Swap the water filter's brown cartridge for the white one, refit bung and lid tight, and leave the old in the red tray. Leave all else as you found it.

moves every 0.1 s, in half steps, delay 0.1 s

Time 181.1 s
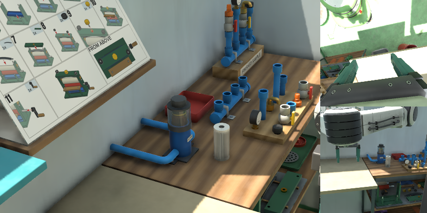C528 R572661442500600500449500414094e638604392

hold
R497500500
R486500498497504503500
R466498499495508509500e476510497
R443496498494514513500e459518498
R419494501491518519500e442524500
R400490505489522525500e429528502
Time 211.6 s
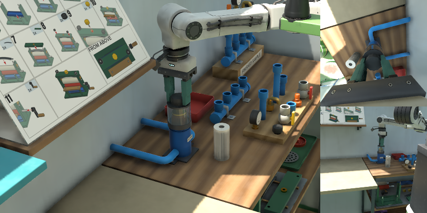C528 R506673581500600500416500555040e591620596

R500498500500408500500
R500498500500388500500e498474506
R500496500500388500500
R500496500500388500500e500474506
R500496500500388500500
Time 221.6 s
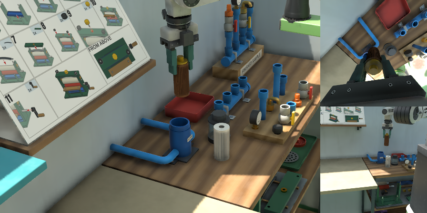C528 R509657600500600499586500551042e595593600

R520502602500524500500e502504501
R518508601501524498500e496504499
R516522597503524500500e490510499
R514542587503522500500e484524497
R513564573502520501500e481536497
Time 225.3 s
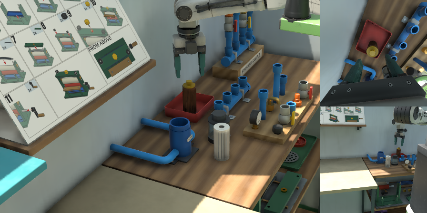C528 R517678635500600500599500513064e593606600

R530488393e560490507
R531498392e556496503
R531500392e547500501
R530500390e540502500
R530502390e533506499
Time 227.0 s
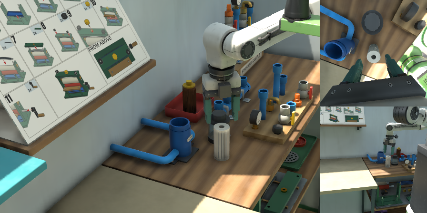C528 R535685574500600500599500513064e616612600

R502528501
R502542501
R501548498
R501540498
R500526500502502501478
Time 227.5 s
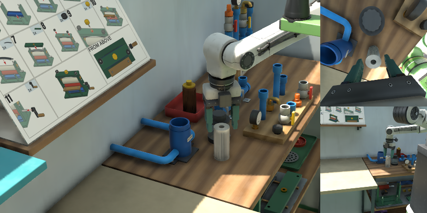C528 R535694575500600499599500513060e616618599

R500514500
R500506500500500500500
hold
hold
R500480500500498500494
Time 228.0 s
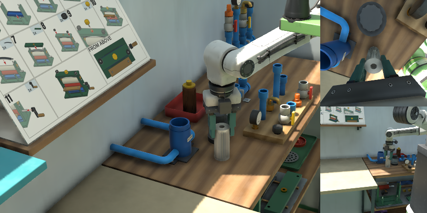C528 R535697575500600500599500512043e615620599

R500456500
R496426502
R490406502
R480396504e479432511
R467398508
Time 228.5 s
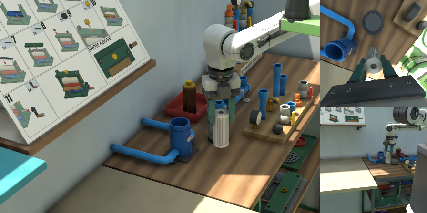C528 R534683575500600500599500513043e615612600

R440418514
R416444520
R402474524
R405498523e413494490
R429516518e437504490
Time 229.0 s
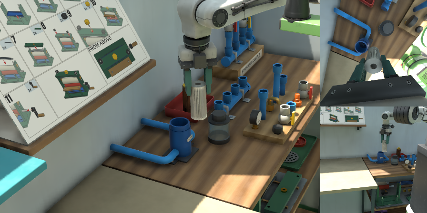C528 R517665579500600499599500513043e600601601

R457522513
R482516505
hold
R500500500
hold
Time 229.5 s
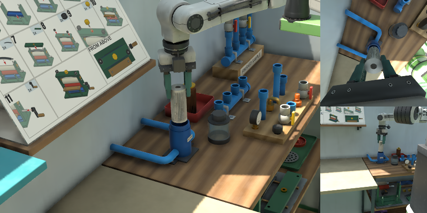C528 R506669581500600500599500513043e590602599

R500502500
R500510500
R500518500
R500530500
R502540501
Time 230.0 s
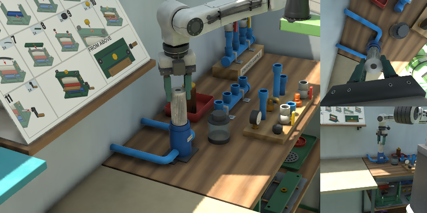C528 R506672581500600500599500513043e590604599

R502550501
R500554500
R501550498
R501540498e495518496
R500528500
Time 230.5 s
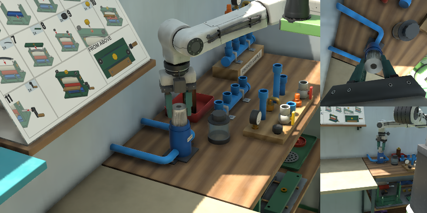C528 R506685581500600500599500513043e589612598

R500520500500500500513
R500512500
hold
hold
hold
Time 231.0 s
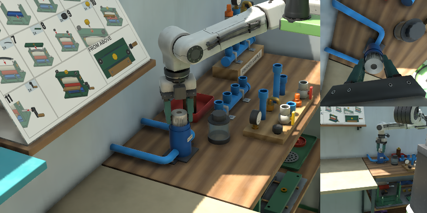C528 R506689581500600500599500513055e589614597

hold
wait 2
R501482498
R502460501
R500434503
R502420507
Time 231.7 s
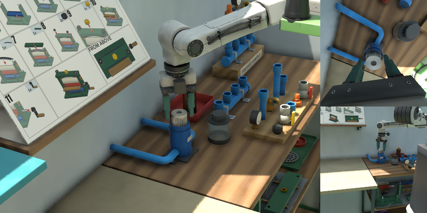C528 R506683582500600500599500513056e589612598

R507424535e513450509
R513442567e522458508
R516464588e523470507
R518480598
R518492601
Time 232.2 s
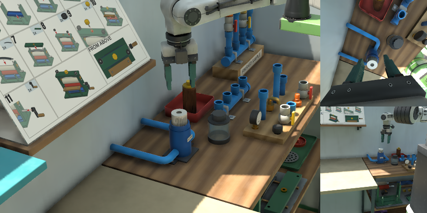C528 R508668597500600500599500513056e593601600

R518496601
R518500601
R518502601e494498500
R517512600e486500498
R515522595
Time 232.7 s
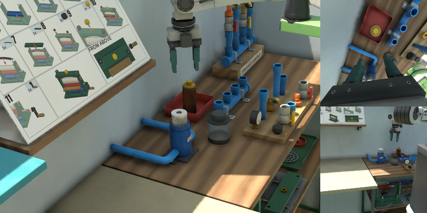C528 R513668624500600499599500513056e595601601

R515540580
R513556562
R507554535
R502544515
R500524503
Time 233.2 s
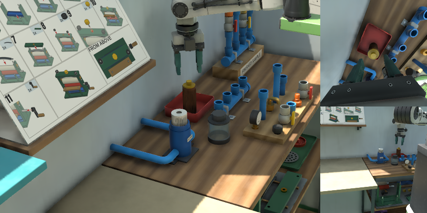C528 R516679640500600499599500513056e590607599

hold
hold
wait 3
R498498499
hold
hold
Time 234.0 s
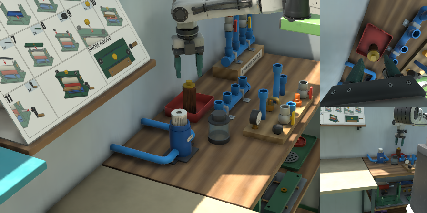C528 R515681640500600500599500513056e589609598

hold
R500516500500500500476
R501532498
R500536497500502500500e498512496
R501526498
R500514500500502500460
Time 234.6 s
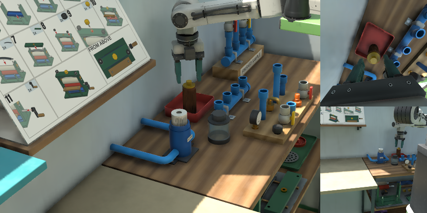C528 R515686640500600500599500513050e589611598

R500506500500500500460
R500502500500498500500
hold
hold
hold
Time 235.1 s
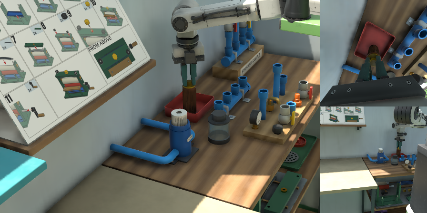C528 R515688640500600500599500513017e588612598

R500488500
R500472497
R498450487
R495438472
R492442445
